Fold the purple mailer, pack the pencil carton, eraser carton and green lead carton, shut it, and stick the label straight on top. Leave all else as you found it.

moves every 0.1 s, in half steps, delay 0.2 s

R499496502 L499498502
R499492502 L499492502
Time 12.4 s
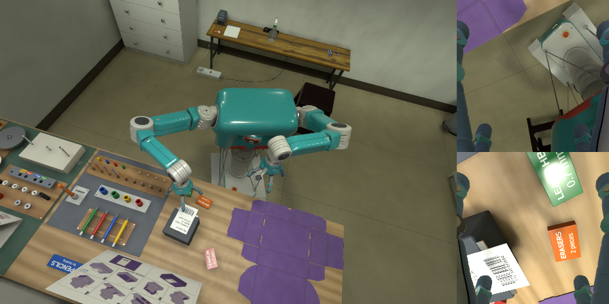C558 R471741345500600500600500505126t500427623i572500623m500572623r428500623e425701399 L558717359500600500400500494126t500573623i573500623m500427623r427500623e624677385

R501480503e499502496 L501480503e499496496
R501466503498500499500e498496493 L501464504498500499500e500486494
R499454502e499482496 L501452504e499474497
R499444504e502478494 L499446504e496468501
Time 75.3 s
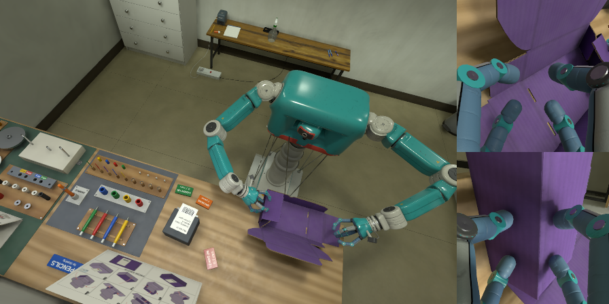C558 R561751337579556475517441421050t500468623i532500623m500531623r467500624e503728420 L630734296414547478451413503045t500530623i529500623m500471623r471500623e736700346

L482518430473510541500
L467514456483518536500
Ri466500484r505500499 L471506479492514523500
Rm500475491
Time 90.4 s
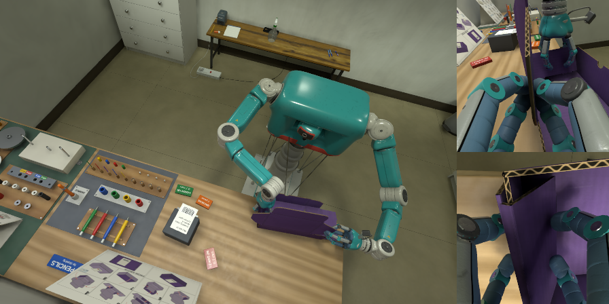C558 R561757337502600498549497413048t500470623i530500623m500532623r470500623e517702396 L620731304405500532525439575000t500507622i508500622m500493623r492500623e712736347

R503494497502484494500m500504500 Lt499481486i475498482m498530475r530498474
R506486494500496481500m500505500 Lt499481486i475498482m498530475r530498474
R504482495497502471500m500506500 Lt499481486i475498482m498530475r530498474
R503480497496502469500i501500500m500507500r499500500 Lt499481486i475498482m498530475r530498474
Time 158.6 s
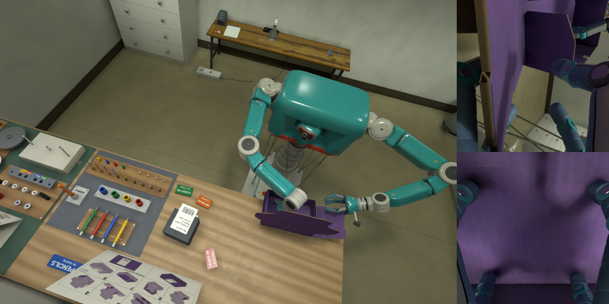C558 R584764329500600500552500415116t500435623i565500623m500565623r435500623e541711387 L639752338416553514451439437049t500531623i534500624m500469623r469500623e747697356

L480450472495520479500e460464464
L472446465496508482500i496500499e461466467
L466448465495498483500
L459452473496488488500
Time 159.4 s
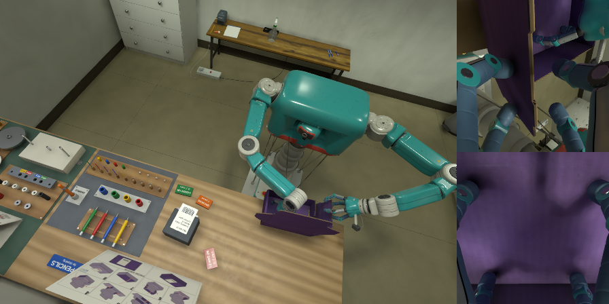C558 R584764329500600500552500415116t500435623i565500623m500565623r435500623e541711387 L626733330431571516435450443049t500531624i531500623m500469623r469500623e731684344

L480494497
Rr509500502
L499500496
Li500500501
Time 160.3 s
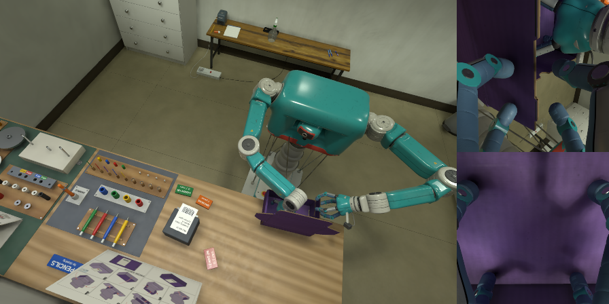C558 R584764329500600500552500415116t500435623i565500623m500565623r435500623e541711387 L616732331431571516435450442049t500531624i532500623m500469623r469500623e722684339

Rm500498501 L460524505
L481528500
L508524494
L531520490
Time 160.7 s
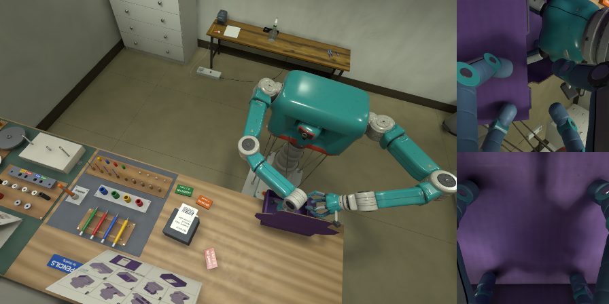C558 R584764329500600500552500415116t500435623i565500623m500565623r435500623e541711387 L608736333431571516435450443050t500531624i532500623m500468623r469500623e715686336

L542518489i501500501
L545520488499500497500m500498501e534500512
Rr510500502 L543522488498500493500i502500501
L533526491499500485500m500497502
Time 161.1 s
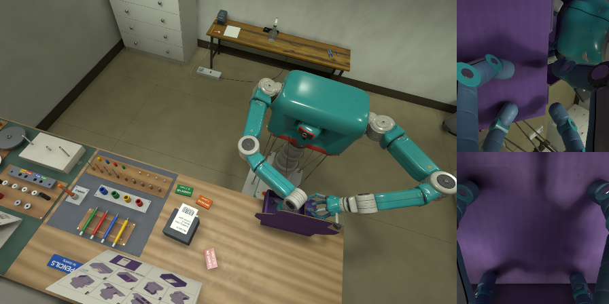C558 R584764329500600500552500415116t500435623i565500623m500565623r435500623e541711387 L614739332431571516435450443048t500531624i530500623m500470622r469500623e721688339

L520530492497500478500m500499501
L508528496494500470500
Ri495500501 L501526496493500466500m500501499
Rt500505500 L495522496492500463500
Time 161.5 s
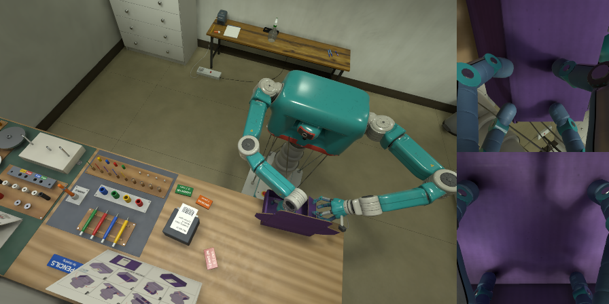C558 R584764329500600500552500415116t500435623i565500623m500565623r435500623e541711387 L620745330440579514430457444050t500531623i532500624m500468624r468500623e720685338

L490522499491500461500
L487520500491500461500
Rt500505501 L490520499491500461500r502500500
Ri494500502r510500503 L492522497491500459500
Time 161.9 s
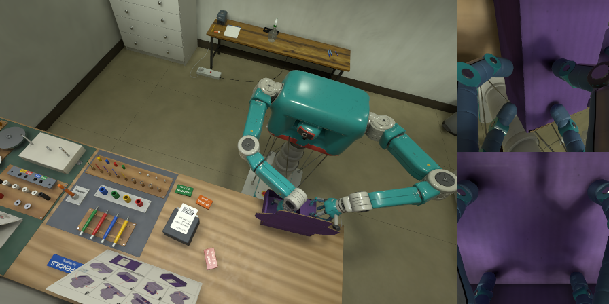C558 R584764329500600499552500415116t500435622i565500623m500565623r435500623e541711387 L620749331464593508420473446049t500531624i532500624m500469623r467500623e707680335

R499534502t500505502 L492526499491498461500e417484494
L492534499492498468500e425494497
L494542498494500475500
Ri494500503 L497534497497500484500r502500500
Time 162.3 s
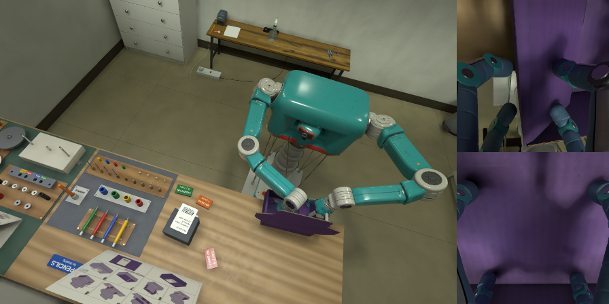C558 R584764329500600499552500415116t500435623i565500623m500565623r435500623e541711387 L618754331490600502415493447049t500531623i532500624m500469623r468500623e690677334

hold
hold
Lr503500500
Lt500499499i497500499m500502500r501500500
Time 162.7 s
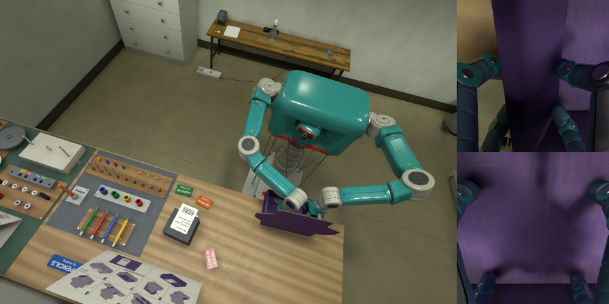C558 R584764329500600500552500415116t500435623i565500623m500565623r435500623e541711387 L618759331500600500415499447049t500531623i532500624m500469623r468500623e686678334

Rr511500502 Lt500499500i489500500m500510500
L501502496i487500500m500512500r499500500
L503502497i498500499m500505499r503500499
Lt500487496i486500493m500514494r520500494
L501500496t500477490i474500485m500525486r533500485
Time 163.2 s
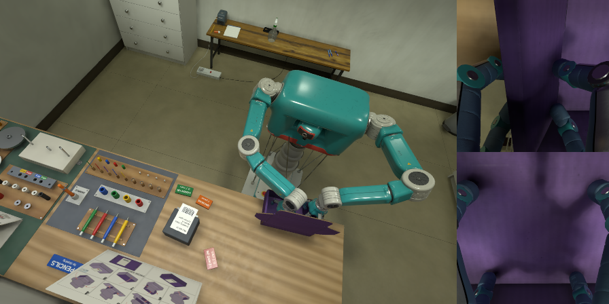C558 R584764329500600500552500415116t500435623i565500623m500564623r435500623e541711387 L619759330500600499415500447044t500531624i526500625m500474624r467500623e686678334

Ri493500501 L501500496t500474486i467500479m500532479r536500479
L501498496t500482490r530500482
Rr511500503 L501498496t500487493m500530480r527500484
L498496495t500493496m500526482r520500489
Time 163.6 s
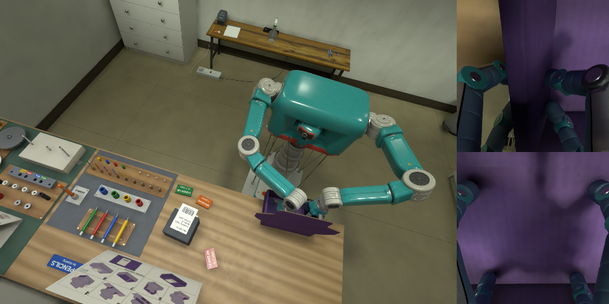C558 R584764329500600500552500415116t500435623i565500623m500565623r435500623e541711387 L619760330500600500415500447024t500517618i521500621m500480621r480500619e687679334

L495494496t500495497i479500486m500521486
Ri493500502
L497494497
Lt500495497
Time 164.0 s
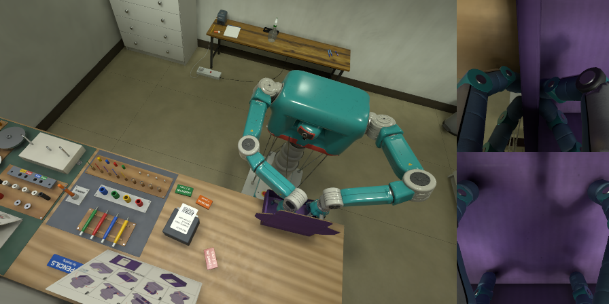C558 R584764329500600500552500415116t500435623i565500623m500565623r435500623e541711387 L620760330500600500415500447012t500511615i515500618m500485618r488500616e687679334

L499494496
L499498496
L499502496
L499508496
L499512497
L499514497
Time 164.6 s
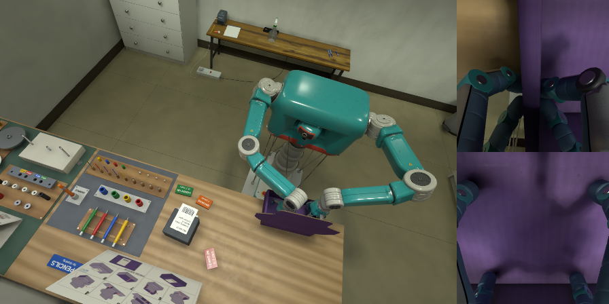C558 R584764329500600500552500415116t500435623i565500623m500565623r435500623e541711387 L620760330500600500415500447012t500512616i514500618m500486618r488500616e688679334

Ri492500502r511500502
Ri492500503
Rm500499500 Lm500520487
hold
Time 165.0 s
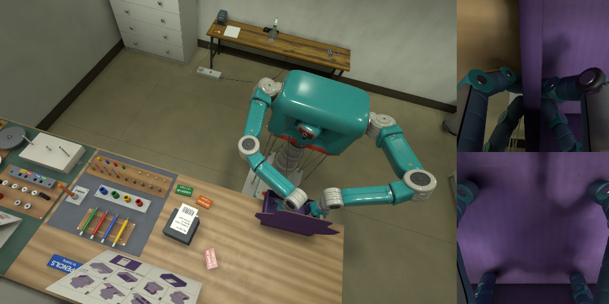C558 R584764329500600500552500415116t500435623i565500623m500565623r435500623e541711387 L621760330500600499415499447012t500511615i514500618m500486618r487500617e688679333

L499510497t500495498i481500488m500519488
L503504497t500501501i489500494m500511494r508500496
Ri490500503m500499501 L505500498t500511506i504500502m500495502r494500503
Lt500517507i515500505m500485505r484500506
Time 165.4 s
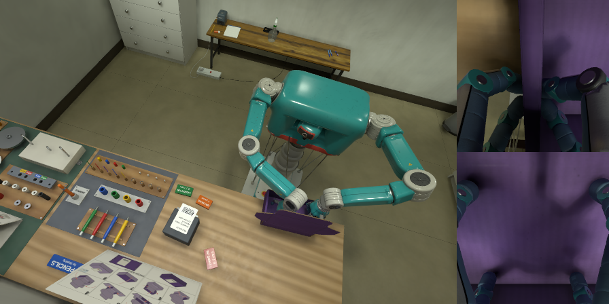C558 R584764329500600500552500415116t500435623i567500623m500565623r436500623e541711387 L621760330500600499415499447012t500512616i514500618m500486618r487500617e688679333

Ri489500503 L505496498t500517506i518500506m500482506r482500506
L503470497t500509503i514500504m500487504r485500504
L499440497i506500501m500494501r494500501
Ri488500503r510500503 L501428498i501500500m500499500r499500500
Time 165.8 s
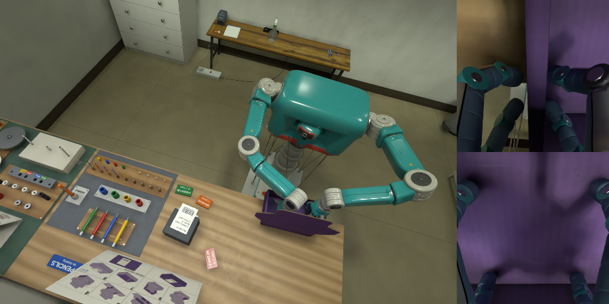C558 R584764329500600500552500415116t500435623i566500623m500565623r436500623e541711387 L622759330500600500415500447042t500529623i527500623m500473623r473500623e689677334

Ri488500502 L505434498
L522458493r501500500
Ri487500502 L534480489
L527496490t500499499
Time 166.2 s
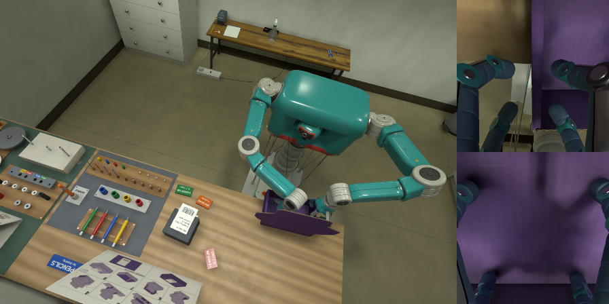C558 R584764329500600500552500415116t500435623i566500623m500565623r436500623e541711387 L622745330499600499415499447046t500530624i530500623m500470623r469500623e693671335

hold
Ri486500502
Rr509500502
Ri486500503
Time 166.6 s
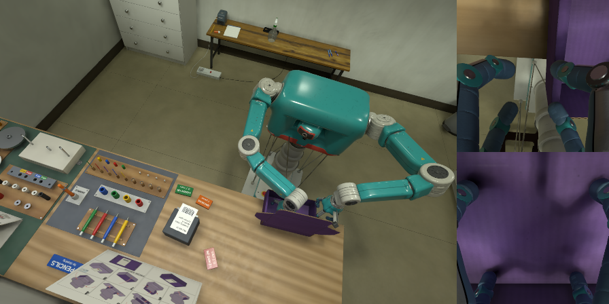C558 R584764329499600499552500415116t500435623i566500622m500565623r436500624e541711387 L627744329500600500415499447045t500529623i530500623m500470623r470500623e696670336

Ri486500503m500499500 L494504498
Rt500505502 L490510499
L492514497
Ri485500503 L497516497
L501518498
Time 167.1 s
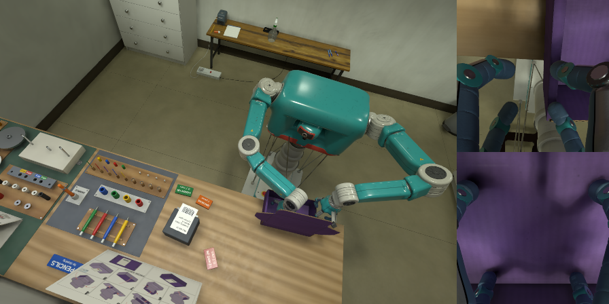C558 R584764329499600500552500415116t500435623i566500623m500565623r436500623e541711387 L625746329500600500415500447045t500529623i530500623m500470623r470500623e695671335

L501520498
L501526496501500498500e494506498
Rt500505501m500499501 L501530496t500501501
Rr508500502
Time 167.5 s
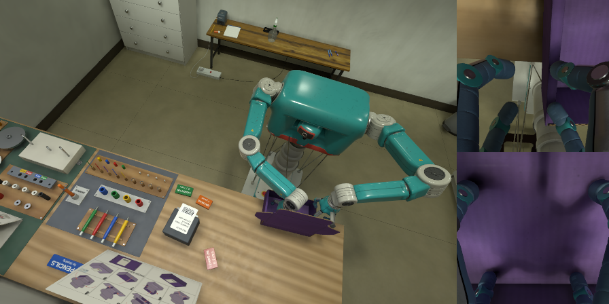C558 R584764329499600500552500415116t500435624i565500623m500565623r436500623e541711387 L625747329498600500415498447045t500529622i530500623m500470623r471500622e695672335

Lt500501501i498500500m500502500
Ri485500504 Lt500497500i492500498m500508498r504500500
Lt500493498i488500496m500512496r509500498
R499526502 L503522497t500494499r509500499
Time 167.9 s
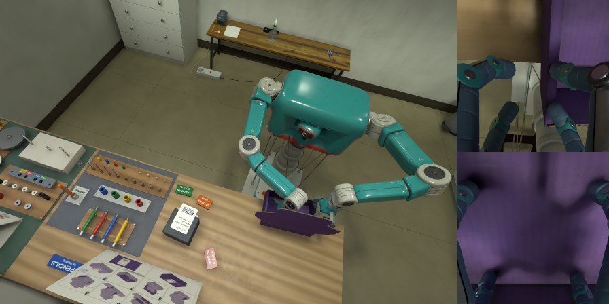C558 R584764329499600500552500415116t500435623i565500623m500565623r436500623e541711387 L625747329498600499415498448042t500529622i528500623m500473623r471500621e695672335

R499492502i485500503r508500501 L503498503t500503501i503500500m500497500r499500501
R497452501t500504500 L502474518t500516502i520500503m500480503r483500503
R497414501t500500499i491500501r504500500e487450493 L488466553t500523502i529500503m500471503r474500503
R500398506t500496499i507500498m500500499r495500499 L473470588i524500502m500476502r478500502
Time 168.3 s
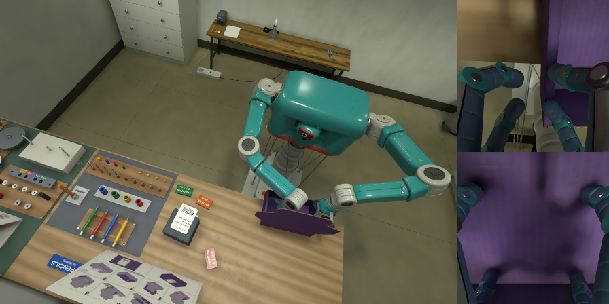C558 R584761329500600501552501415111t500440624i554500626m500564624r442500624e540709387 L625746329499600500415500447043t500531622i526500622m500474622r472500622e695671336

R493402514i512500497r493500499 L468482601t500510500r487500500
R481412523 L465488598
R466428543500502500500i507500499m500501500 L455494592e437480510
R452444564499504502500e424462530 L441502583
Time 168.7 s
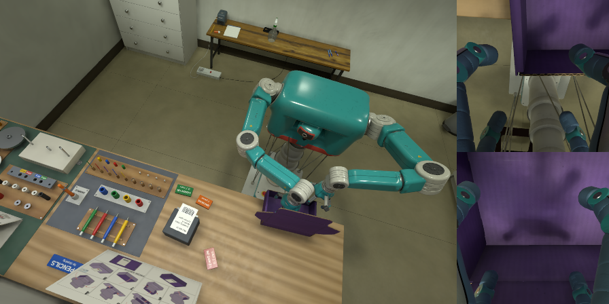C558 R582740332500600500552500415114t500436623i561500624m500564623r437500623e536698386 L619741349500600500415500447084t500549623i549500624m500451624r451500623e687666337

R442462575502506501500i502500500e414462539 L429520562
R438470578502506501500e412464550 L426538540
R440476579502504501500e419470554 L450552516
R440472579500504500500e424480558 L475554500
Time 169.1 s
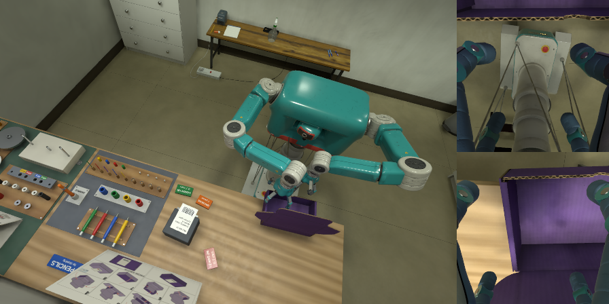C558 R571731347500600500549500413116t500436623i565500623m500565623r436500623e519691395 L605746363501600500415500447085t500550623i549500624m500451624r450500623e669667340

R442472579501506498500 L490548480
R440474579502506501500e434476566 L493536461
R438472578502504501500e440462574 L490516450499502502500
R440472579502504501500e441468581 L492504446499506502500
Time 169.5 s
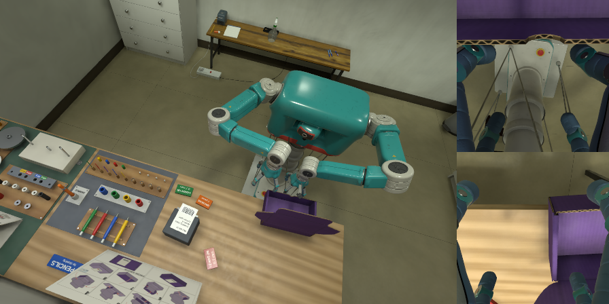C558 R558726364500600500546500411116t500436623i565500623m500565623r436500623e503686409 L601756359501600500415500447085t500550623i549500624m500451624r450500623e664674339

R440472579500504500500 L491498442500506500500
R440472579500506500500 L491498442500504500500
R440472579 L491498442500504500500
R447474570502504501500 L491498442500506500500
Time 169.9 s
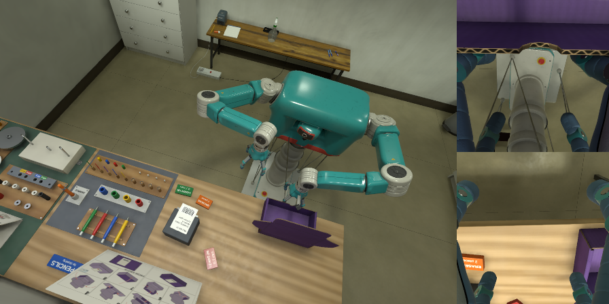C558 R545720381500600499543499410116t500436623i565500623m500565623r436500623e492680427 L598757346500600500413500450085t500549623i549500624m500451624r450500623e666677338

R468484542 L490498444500506500500
R491494514 L490498444500506500500
L490498439
L494492451498504499500
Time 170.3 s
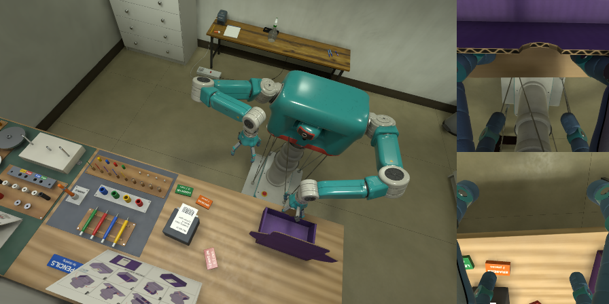C558 R538717390500600500541500409116t500436623i565500623m500565623r436500623e487678440 L596757334500600500411500454085t500549623i549500624m500451624r450500623e665681337

R499498502 L508470494
L529448532
R501498503 L559444538
L583454529
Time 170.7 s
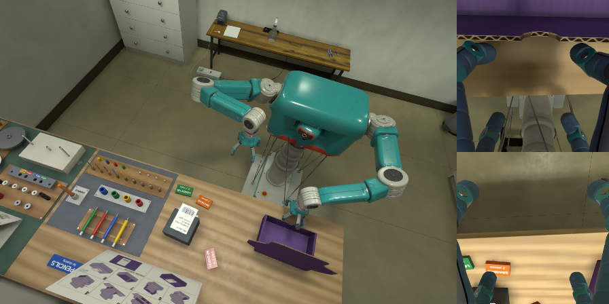C558 R538717390500600500541500409116t500436623i565500623m500565623r436500623e487678440 L597751331500600500410500456085t500550623i549500624m500451624r450500623e667678337

L596462521
L600464518
L600466518
L601466519e598470516
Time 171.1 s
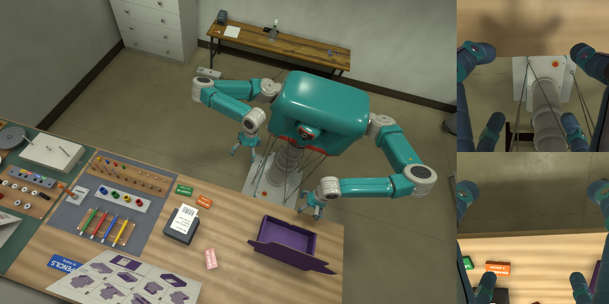C558 R538717390500600500541500409116t500436623i565500623m500565623r436500623e487678440 L617743335500600499410500456085t500550623i549500624m500451624r450500623e687669336

L600466518e598472522
L598466518e600478529
L598468518e600484535
L600468518e599488544
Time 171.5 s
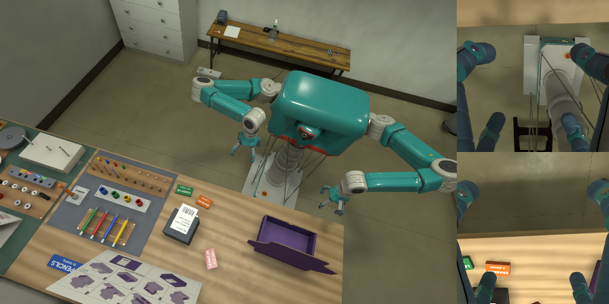C558 R538717390500600500541500409116t500436623i565500623m500565623r436500623e487678440 L638736339500600500410500456085t500550623i549500624m500451624r450500623e709664340

L598466518e598490552
L589470517
L554480511
L518492504
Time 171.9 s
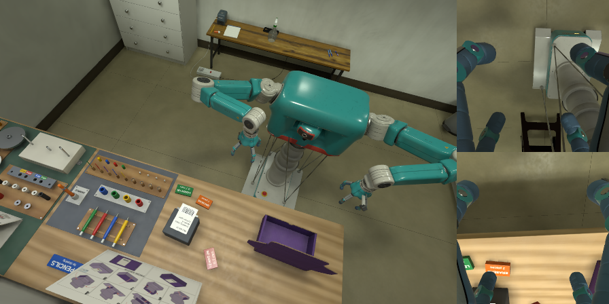C558 R538717390500600500541500409116t500436623i565500623m500565623r436500623e487678440 L659729342500600500410500456085t500550623i549500624m500451624r450500623e730662351

hold
hold
hold
hold
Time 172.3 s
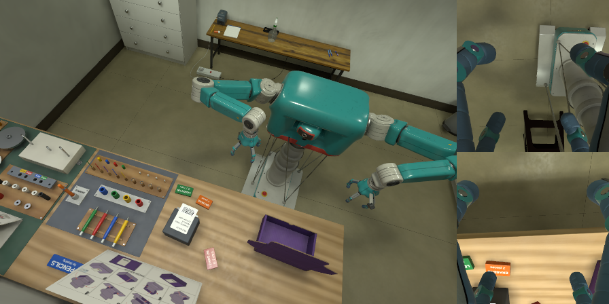C558 R538717390499600500541500409116t500436623i565500623m500565623r436500623e487678440 L661729342500600500410500456085t500550623i549500624m500451624r450500623e732662352

L499496502
L501494504
hold
hold
hold
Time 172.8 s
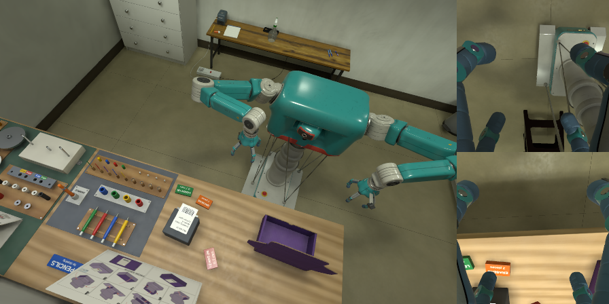C558 R538717390499600500541500409116t500436623i565500623m500565623r436500623e487678440 L661728343500600500410500456085t500550623i549500624m500451624r450500623e732662352

hold
B500500497
B500500490
B499500481
L501498503 B499500473
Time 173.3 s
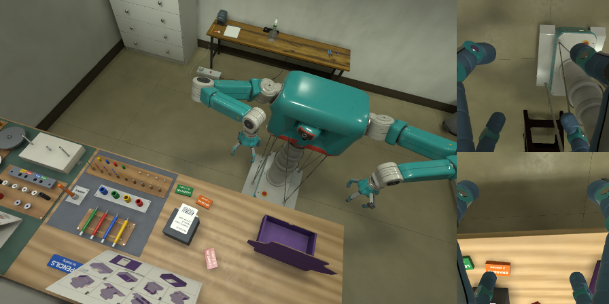C558 R538717390499600500541500409116t500436623i565500623m500565623r436500623e488678441 L661728343500600500410500456085t500550623i549500624m500451624r450500623e732662351

R501496504 B498499466
R499498502 L498498499 B498498459
B498497452
L498498499500502500500 B498495445
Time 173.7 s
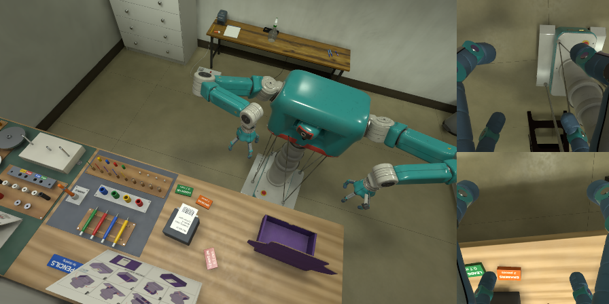C558 R534717399499600500533500406116t500436623i565500623m500565623r436500623e489678454 L654728341500600500407500463085t500550623i549500624m500451624r450500623e724662343

R499498502 B498494439
B498492434
B497490429
L499498502 B497488424
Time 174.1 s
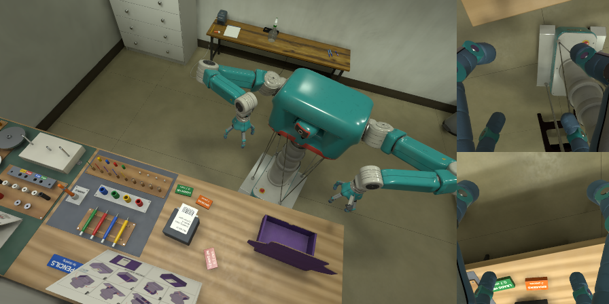C558 R529717415499600500518500402116t500436623i565500623m500565623r436500623e494678478 L638728338500600500402500480085t500550623i549500624m500451624r450500623e706662328

R502496501500502500500 B498486418
R499498502 B499484414
L498498499 B499482412
B499480412
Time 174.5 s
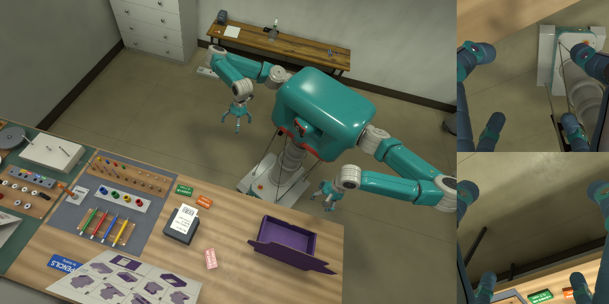C558 R527717437500600500496500400116t500436623i565500623m500565623r436500623e506678507 L617728340500600500400500501085t500550623i549500624m500451624r450500623e681662315

L500498500 B500477413
B500475414
B500473419
B499470426
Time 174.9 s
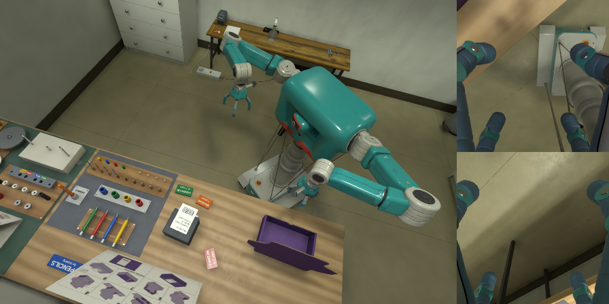C558 R530717464500600500470500405116t500436623i565500623m500565623r436500623e528678537 L591728346500600500404500527085t500550623i549500624m500451624r450500623e646662306

B499467428
R498498499 B498465429
B498463431
R500498500 B498460437
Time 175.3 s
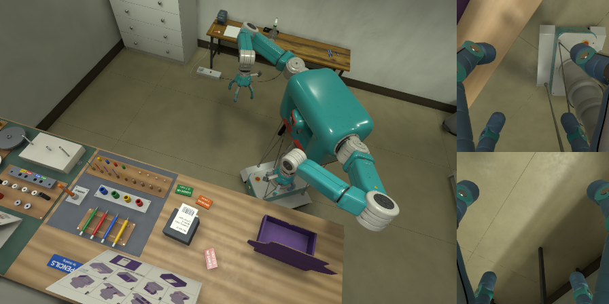C558 R537717486500600501448500414116t500436623i565500623m500565623r436500623e552678557 L569728357500600500413500549085t500550623i549500624m500451624r450500623e614662305

B498458441
B498456452
B498454458
L503498499 B497452464
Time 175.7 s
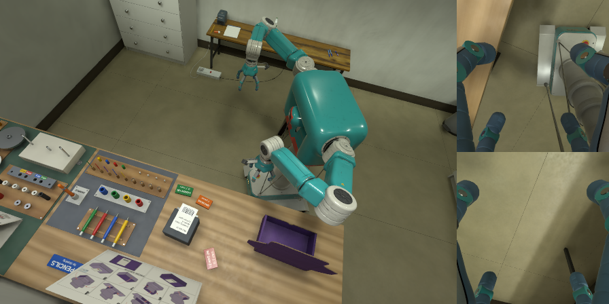C558 R547717503500600500432500426116t500436623i565500623m500565623r436500623e574678569 L552728370500600500424500565085t500550623i549500624m500451624r450500623e587662310

B497450473
R501498496500498500500 B497449475
R503496499 B497448479
B497446495
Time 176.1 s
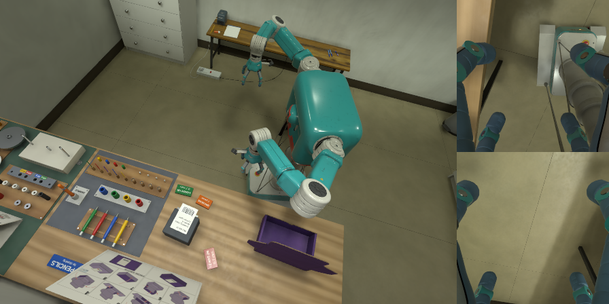C558 R554717512500600501424500435116t500436623i565500623m500565623r436500623e589678574 L543728379500600500433500574085t500550623i549500624m500451624r450500623e570662315

hold
L505496498 B497446501
B502446501
B509446506
